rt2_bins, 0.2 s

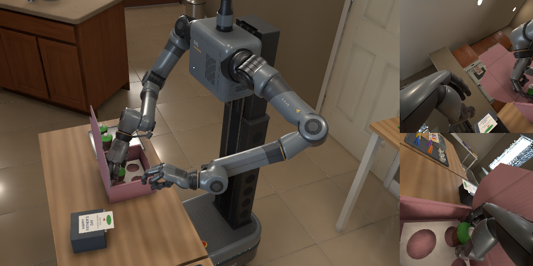R 535 64 81, 10 -7 -99, 76 65 3, 46, tips 17 14 123, 26 77 125, 6 77 124, -13 41 61. L 499 304 220, 67 -39 -63, -54 34 -77, 24, tips 17 -27 123, 25 -67 125, 6 -67 125, -13 -40 67. Base. Camera 850 1164 1129, -42 -68 -60, -87 49 5

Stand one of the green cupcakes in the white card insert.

0 129 130 126 128 128 128 171 128 128 128 128 128 128 128 128 128 128 128 128 128 128 128 128 128 128 191 128 128 128 128 128 128 128 128 128 128 128 128 128 128 128
